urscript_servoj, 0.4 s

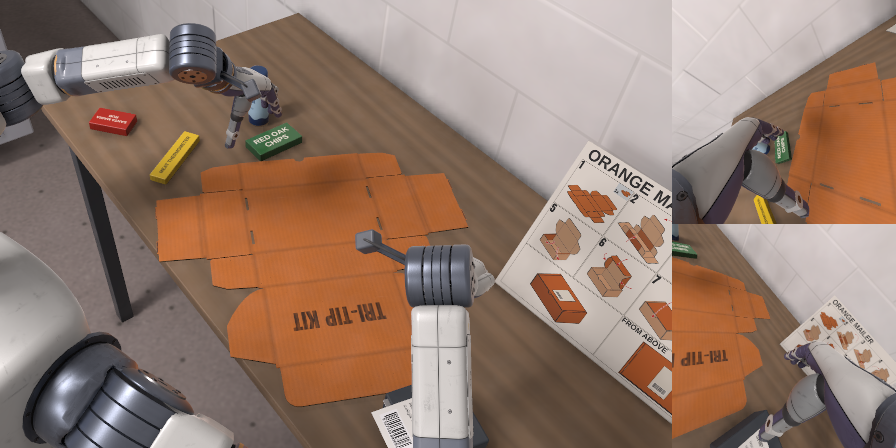R joints 25 68 1 121 66 -90 28, 481 -386 1021, 2 0 -100, 100 2 2, 96, tips 15 -12 123, 21 106 124, 4 106 125, -13 107 122, -28 104 102. L joints 83 27 -70 91 53 -85 54, 646 70 1015, 3 -1 -100, -100 10 -3, 96, tips 15 12 123, 21 -106 124, 4 -106 125, -13 -107 122, -28 -104 102. Torso joints 645. Base. Camera -109 -531 1798, 60 33 -73, 54 -84 7
servoj([0.4390, 1.1952, 0.0099, 2.1183, 1.1515, -1.5630, 0.4860]) # right
rq_move(0) # right
set_thumb([0.015, -0.012, 0.123]) # right
set_index([0.021, 0.106, 0.124]) # right
set_middle([0.004, 0.106, 0.125]) # right
set_ring([-0.013, 0.107, 0.122]) # right
set_little([-0.028, 0.104, 0.102]) # right
servoj([1.4527, 0.4642, -1.2225, 1.5940, 0.9164, -1.4753, 0.9433]) # left
rq_move(0) # left
set_thumb([0.015, 0.012, 0.123]) # left
set_index([0.021, -0.106, 0.124]) # left
set_middle([0.004, -0.106, 0.125]) # left
set_ring([-0.013, -0.107, 0.122]) # left
set_little([-0.028, -0.104, 0.102]) # left
set_torso([0.645])
set_base([0.000, 0.000, 0.0000])

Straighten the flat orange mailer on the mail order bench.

servoj([0.2530, 1.0738, -0.0564, 2.2234, 0.9094, -1.3789, 0.5333]) # right
servoj([1.2693, 0.5465, -1.2576, 1.5837, 0.8918, -1.0622, 0.6425]) # left
set_base([0.000, 0.000, 0.0001])
